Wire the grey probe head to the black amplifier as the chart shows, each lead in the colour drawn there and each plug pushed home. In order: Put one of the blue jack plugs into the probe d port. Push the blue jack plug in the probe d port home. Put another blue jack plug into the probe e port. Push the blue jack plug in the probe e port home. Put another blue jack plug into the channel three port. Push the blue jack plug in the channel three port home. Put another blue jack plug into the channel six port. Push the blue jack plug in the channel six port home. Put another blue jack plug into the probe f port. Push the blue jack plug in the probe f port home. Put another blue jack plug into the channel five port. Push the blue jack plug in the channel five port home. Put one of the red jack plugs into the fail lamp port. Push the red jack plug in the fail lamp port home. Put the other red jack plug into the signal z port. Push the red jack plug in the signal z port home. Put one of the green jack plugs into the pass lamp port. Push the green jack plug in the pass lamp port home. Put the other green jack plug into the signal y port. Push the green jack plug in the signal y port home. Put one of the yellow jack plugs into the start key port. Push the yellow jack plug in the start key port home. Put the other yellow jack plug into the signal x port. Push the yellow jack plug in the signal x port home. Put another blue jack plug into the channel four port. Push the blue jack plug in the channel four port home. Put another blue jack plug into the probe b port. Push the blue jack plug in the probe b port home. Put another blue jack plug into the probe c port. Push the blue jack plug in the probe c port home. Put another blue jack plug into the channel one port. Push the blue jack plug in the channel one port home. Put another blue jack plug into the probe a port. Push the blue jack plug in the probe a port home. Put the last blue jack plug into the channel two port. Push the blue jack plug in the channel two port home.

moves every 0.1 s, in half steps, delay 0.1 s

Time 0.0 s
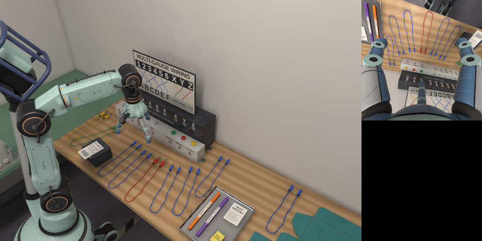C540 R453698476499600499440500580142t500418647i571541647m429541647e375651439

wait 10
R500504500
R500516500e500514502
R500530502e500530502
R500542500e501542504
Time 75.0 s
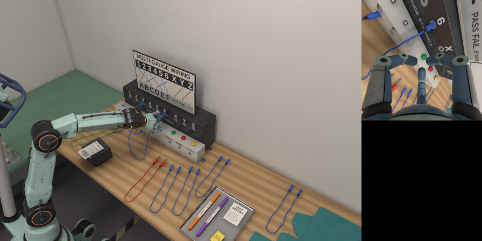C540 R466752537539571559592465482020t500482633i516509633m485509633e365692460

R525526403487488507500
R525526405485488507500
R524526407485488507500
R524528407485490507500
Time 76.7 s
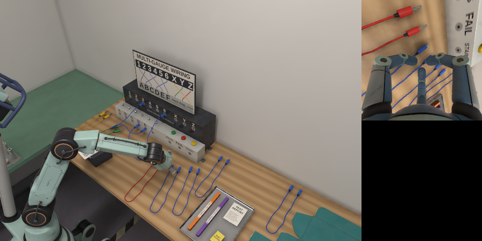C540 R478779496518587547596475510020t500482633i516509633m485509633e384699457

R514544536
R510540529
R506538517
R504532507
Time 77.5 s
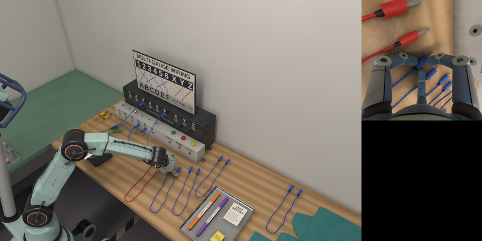C540 R481793504518587547596475510016t500484633i515508633m487508633e390704460

Rt500500499i498499499m502499498
R500506500t500502498i494497497m505497496
R500508500
R500508500t500503498i495498497m504497497
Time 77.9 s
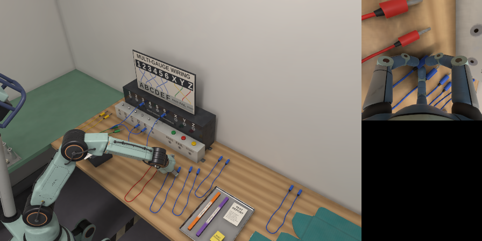C540 R481793504518586547596475510013t500485632i513507631m488507632e390704460

Ri497498498
R500508500i498499500
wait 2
R500492500
R500478500m503496497
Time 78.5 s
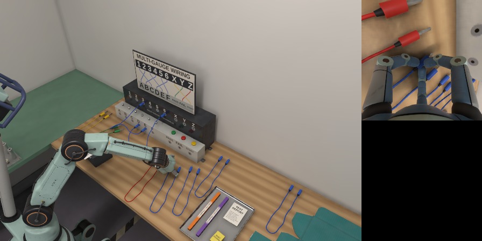C540 R481793504518587547596475510012t500486632i512507630m489508632e390704460

R496468501t500503498m504496497
R490466502502498500500i499499500m504495496
R477462505506494499500t500504497i498499499m505495495
R460458506508488498500t500505497i497498499m506494495
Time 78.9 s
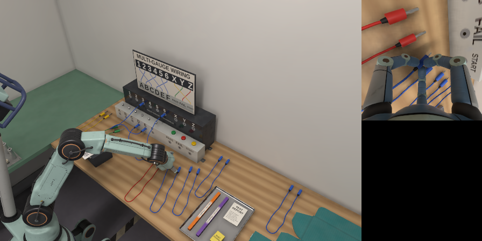C540 R478785504517586549596474511011t500486632i511506631m489507632e386701459

R443446510511484496500
R431436514513482495500t500506496m507493494
R428432515514480497500i497498499m508492493
R427432513514480499500t500507495i497498498
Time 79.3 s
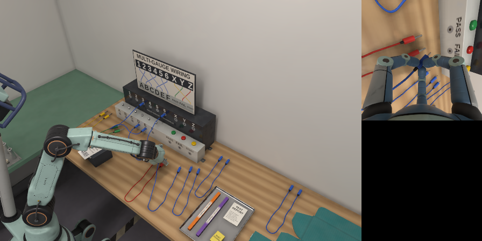C540 R464772507513580558593470521010t500486632i510505630m489507632e374694457

R425430514516480499500i496498498m509491492
R426432516516480499500t500508494m509491491
R428432515516478501500t500509494m510490490
R430434519515480501500
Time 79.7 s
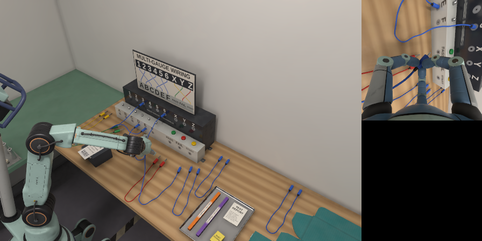C540 R448757511505572569589465530009t500486632i508504629m489507632e361689455

R442448537509496504500m510489490
R457464560506514509500
R478482580501530514500t500507495i502501503m507491493
R489496596497542517500m507490492
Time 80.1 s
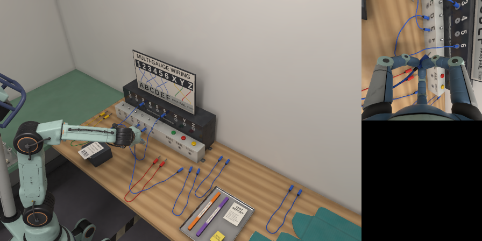C540 R438748523507570571593469521008t500486632i508504629m489507632e352687453

R497510601495548517500t500508494i501500502m509489491
R500526596497548517500t500509493i498499500m510488489
R506548587501540514500
R508568570500532510500t500510493
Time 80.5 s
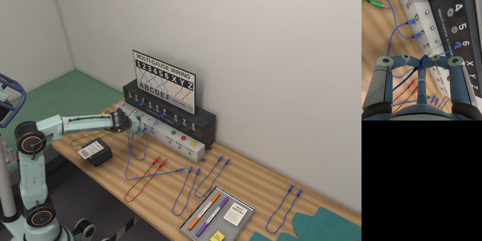C540 R438754543521573565598481490009t500486632i509505630m489507632e355688455

R513586552500524508500
R514594540501518506500
R516588527501514504500
R516582519500510502500
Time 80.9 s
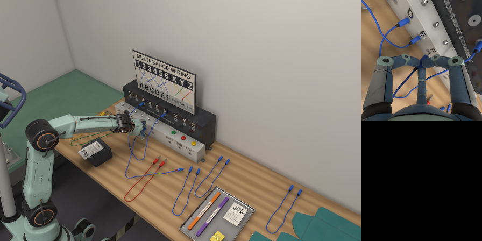C540 R441773553526575561596486476009t500486632i509505630m489507632e363692462

R522564508500506500500
R524544497500504500500t500509493i499500501m510488489
R515522495t500507497i495497497m510494494
R505508497t500507496
